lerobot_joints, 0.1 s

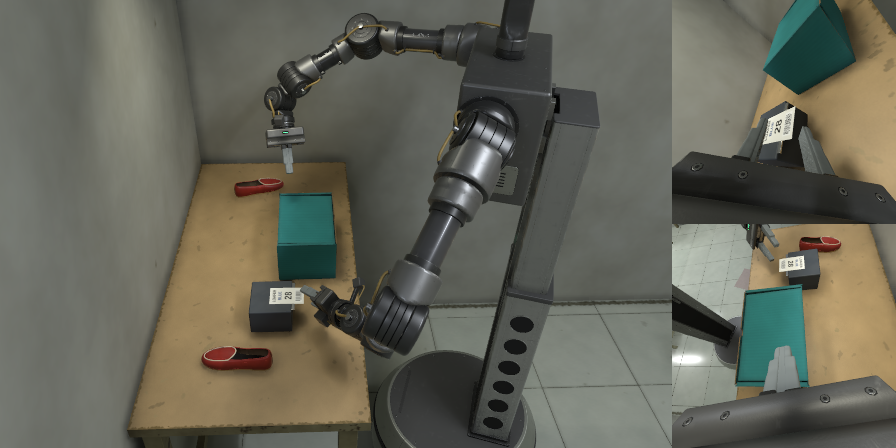R joints 91 9 -132 54 -28 56 -138, 607 -70 248, -30 54 -79, 87 49 0, 0. L joints 24 57 -100 99 45 1 -17, 424 277 105, 77 -55 -32, -47 -16 -87, 44. Torso joints 916. Base. Camera 58 1287 1158, 23 -76 -61, -96 -29 1
{"right_j1.pos": 90.9, "right_j2.pos": 8.7, "right_j3.pos": -132.0, "right_j4.pos": 54.5, "right_j5.pos": -27.6, "right_j6.pos": 56.4, "right_j7.pos": -138.2, "right_grip.pos": 0, "left_j1.pos": 24.4, "left_j2.pos": 57.1, "left_j3.pos": -100.0, "left_j4.pos": 98.8, "left_j5.pos": 44.8, "left_j6.pos": 1.0, "left_j7.pos": -17.3, "left_grip.pos": 40, "t1.pos": 916.4, "forward.pos": 0.0, "left.pos": 0.0, "turn_left.pos": 0.0}

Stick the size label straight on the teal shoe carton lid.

{"right_j1.pos": 91.0, "right_j2.pos": 8.8, "right_j3.pos": -131.9, "right_j4.pos": 54.7, "right_j5.pos": -27.6, "right_j6.pos": 56.2, "right_j7.pos": -138.2, "right_grip.pos": 0, "left_j1.pos": 25.4, "left_j2.pos": 54.8, "left_j3.pos": -99.1, "left_j4.pos": 96.7, "left_j5.pos": 43.2, "left_j6.pos": 0.1, "left_j7.pos": -16.5, "left_grip.pos": 40, "t1.pos": 916.5, "forward.pos": -0.1, "left.pos": 0.0, "turn_left.pos": 0.0}
